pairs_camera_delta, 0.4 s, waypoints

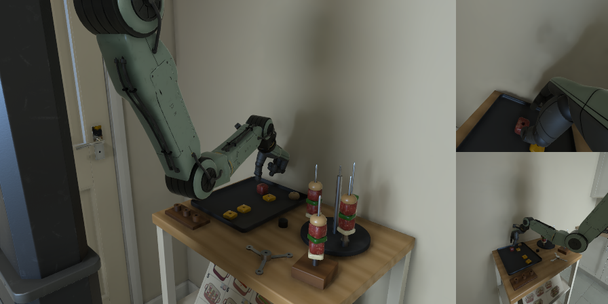R 135 79 1349, -20 82 54, 78 -20 59, 27, tips 19 24 149, 19 88 150, 8 52 89, -14 48 80. Base. Camera 584, -1 -95 -32

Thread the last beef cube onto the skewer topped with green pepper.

position x=-3 y=+48 z=+21 rotation rx=+0.7 ry=-1.5 rz=-0.1 grip=-1 thumb thumb_x=+0 thumb_y=+0 thumb_z=+0 index index_x=+0 index_y=+0 index_z=+0 middle middle_x=+0 middle_y=+0 middle_z=+0 ring ring_x=+0 ring_y=+0 ring_z=+0 | base forward=+0 left=+0 turn_left=+0.0
